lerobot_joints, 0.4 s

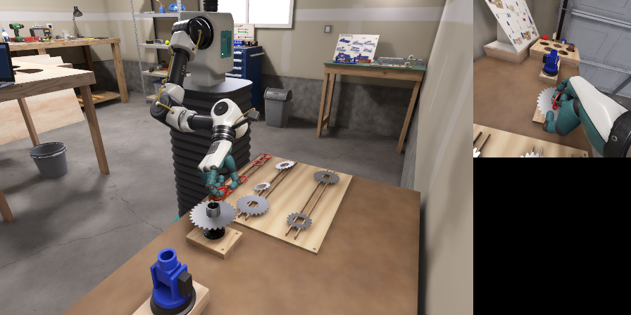R joints 11 42 86 -5 -77 106, 467 -614 907, 43 -15 -89, -13 -99 10, 17, tips 17 24 106, 17 70 108, 6 43 75, -10 41 64, -22 40 58. Torso joints 359. Base. Camera 786 -1106 1300, -46 77 -44, 86 51 0
{"j1.pos": 10.8, "j2.pos": 41.7, "j3.pos": 86.1, "j4.pos": -4.6, "j5.pos": -76.7, "j6.pos": 105.8, "grip.pos": 18, "thumb_x.pos": 16.8, "thumb_y.pos": 24.5, "thumb_z.pos": 106.0, "index_x.pos": 17.2, "index_y.pos": 69.7, "index_z.pos": 107.7, "middle_x.pos": 6.1, "middle_y.pos": 43.3, "middle_z.pos": 74.7, "ring_x.pos": -10.0, "ring_y.pos": 41.3, "ring_z.pos": 64.3, "little_x.pos": -21.9, "little_y.pos": 39.7, "little_z.pos": 58.3, "t1.pos": 359.1, "forward.pos": 0.0, "left.pos": 0.0, "turn_left.pos": 0.0}

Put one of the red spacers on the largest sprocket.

{"j1.pos": 10.4, "j2.pos": 41.7, "j3.pos": 86.9, "j4.pos": -4.2, "j5.pos": -76.5, "j6.pos": 105.4, "grip.pos": 18, "thumb_x.pos": 16.7, "thumb_y.pos": 24.9, "thumb_z.pos": 106.5, "index_x.pos": 17.2, "index_y.pos": 69.7, "index_z.pos": 107.6, "middle_x.pos": 6.1, "middle_y.pos": 43.5, "middle_z.pos": 75.1, "ring_x.pos": -10.0, "ring_y.pos": 40.2, "ring_z.pos": 65.6, "little_x.pos": -21.0, "little_y.pos": 38.8, "little_z.pos": 59.8, "t1.pos": 359.1, "forward.pos": 0.0, "left.pos": 0.0, "turn_left.pos": 0.0}
